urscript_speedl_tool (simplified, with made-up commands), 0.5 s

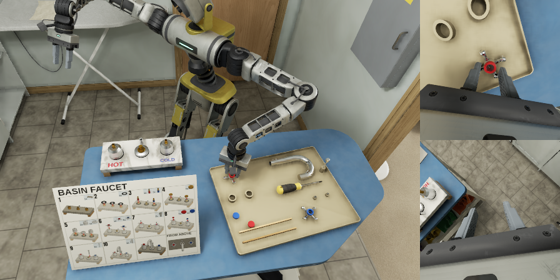R -556 744 1004, -20 88 -43, -90 0 43, 52. L 137 998 674, 0 100 0, -91 0 41, 35. Base. Camera 1040, 4 76 64, 100 -5 0

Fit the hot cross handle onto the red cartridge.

right: speedl(in_tool([0.000, 0.000, 0.000, 0.00, 0.00, 0.00]), a=5)
right: rq_move(135)
left: speedl(in_tool([0.000, 0.001, 0.017, 0.00, 0.00, 0.00]), a=5)
left: rq_move(173)
set_base([0.000, 0.000, 0.000])
